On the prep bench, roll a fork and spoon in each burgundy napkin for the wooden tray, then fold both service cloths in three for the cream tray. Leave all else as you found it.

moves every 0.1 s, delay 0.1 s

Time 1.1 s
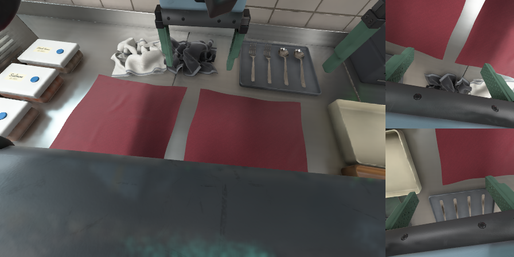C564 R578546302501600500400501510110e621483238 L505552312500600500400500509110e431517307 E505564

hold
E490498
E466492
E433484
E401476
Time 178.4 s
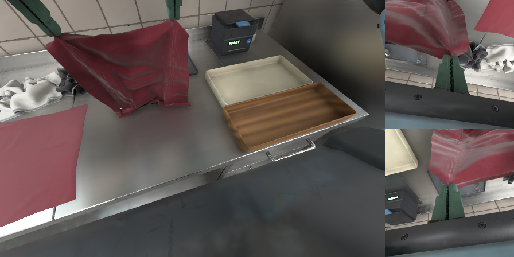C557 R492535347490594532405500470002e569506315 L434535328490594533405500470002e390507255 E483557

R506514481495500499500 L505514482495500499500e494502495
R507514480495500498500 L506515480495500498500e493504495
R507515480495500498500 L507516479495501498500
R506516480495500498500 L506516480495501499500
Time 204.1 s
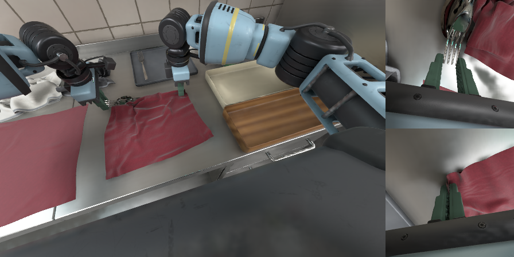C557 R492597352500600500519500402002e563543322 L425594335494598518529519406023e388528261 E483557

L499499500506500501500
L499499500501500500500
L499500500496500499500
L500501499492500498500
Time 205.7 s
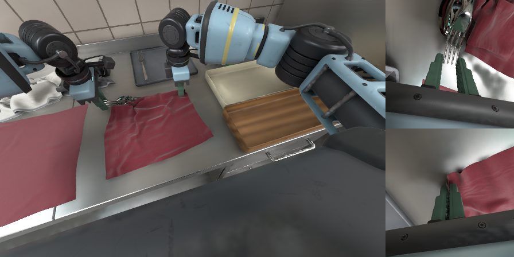C557 R492597352500600500519500402002e563543322 L425594334496599513530513406023e388528261 E483557

L495500498494500498500
L495500498496500498500
L495500498
L494500497501500501500
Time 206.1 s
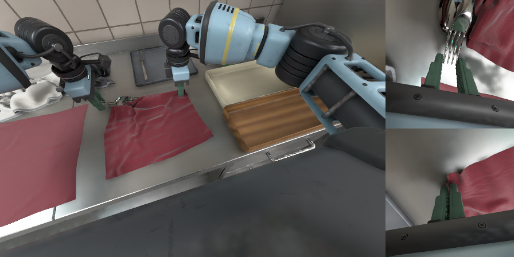C557 R492597352500600500519500402002e562543322 L422594334499600505531506405023e389529262 E483557

L494500498503501502500
L493500498505501502500
L492500499506500502500
L493500499507500503500e492494491
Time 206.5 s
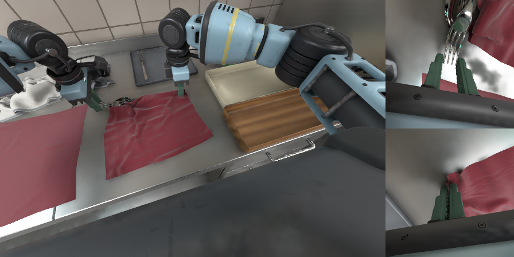C557 R492597352500600500519500402002e562543322 L420594333497599510530510405023e386529259 E483557

L493499499507500503500
L494499498506500502500
L494500498504500501500
L494500499
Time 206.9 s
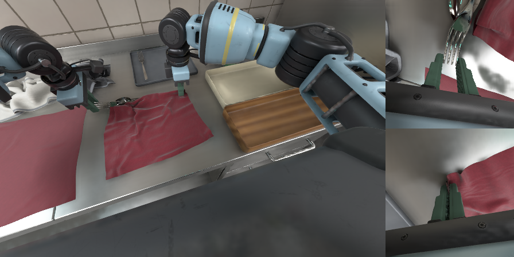C557 R492597352500600500519500402002e563543322 L418594332494598520529521407023e383527255 E483557

L493500498499500500500
L493500498497500500500
L493500497494500499500
R502500501 L493500497493499499500
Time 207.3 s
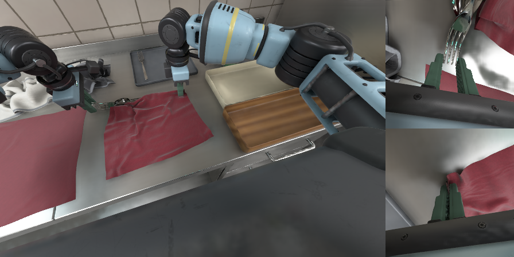C557 R491597352499600500519500402003e562543322 L416594332495598518529519406023e382527254 E483557

hold
hold
hold
hold
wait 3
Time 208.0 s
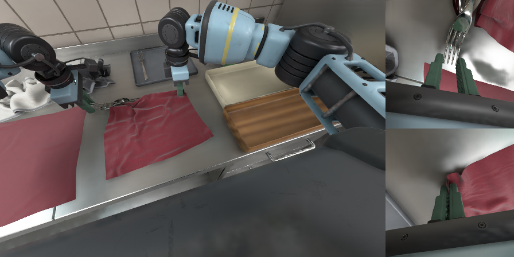C557 R491597352499600499520500402003e562543322 L415594331496599514530514406023e383528255 E483557

hold
hold
hold
hold
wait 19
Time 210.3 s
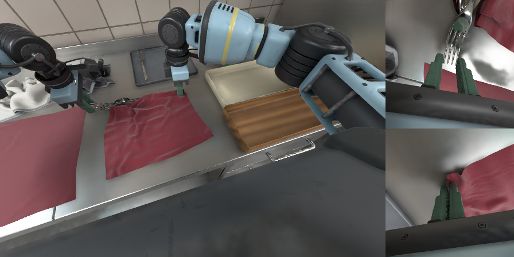C557 R491597352499600499520500402003e562543322 L415594331496599514530514406023e383528255 E483557

hold
hold
hold
hold
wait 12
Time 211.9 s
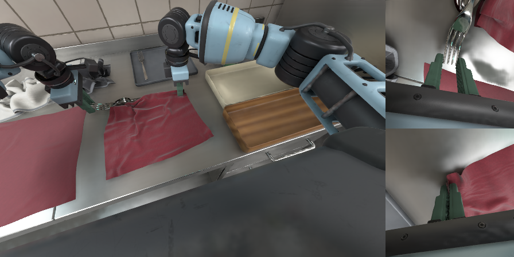C557 R491597352499600499520500402003e562543322 L415594331496599514530514406023e383528255 E483557

hold
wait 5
L496501499493500499500
L496501498488500497500
L497500498489500497500
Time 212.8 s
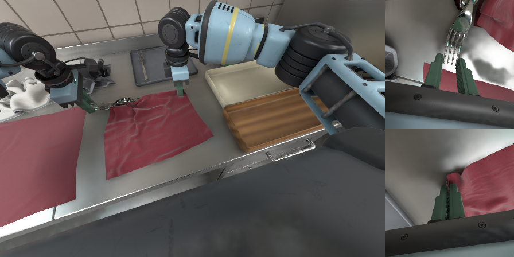C557 R491597352499600499520500402003e562543322 L415594331497599510530510405023e384528256 E483557

L499500498493500498500
L500500499499500500500
L499500500504500501500
L498499501509500503500
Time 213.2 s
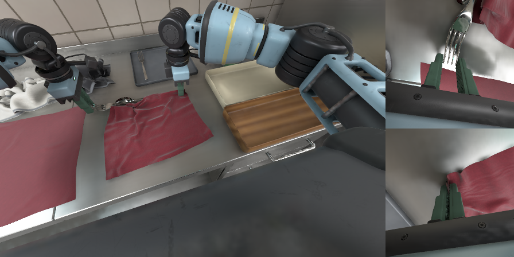C557 R492597352500600500519500402002e562543322 L414594330500600500530500405023e386529259 E483557

L498499501512500505500
L498500501514500505500
L499500501514500504500
L499499501510500503500
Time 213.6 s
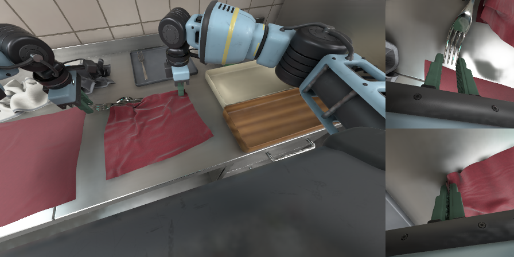C557 R492597352500600500519500402002e562543322 L413594331494598517530518406023e381528254 E483557

L499499501506500502500e496496493
L500500500501500500500
L500500499496500498500
L500500499491500497500
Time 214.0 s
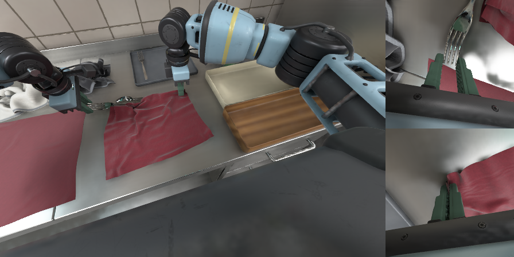C557 R492597352500600500519500402002e562543322 L413594331492596526529528408023e379527251 E483557

L500501499488500496500
L500500499492500497500
hold
hold
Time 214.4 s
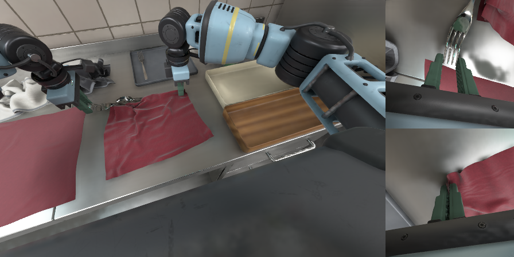C557 R492597352500600500519500402002e562543322 L413594331496599513530514406023e382527254 E483557

L500500500
hold
hold
L498500499497500499500
L497500498494500498500
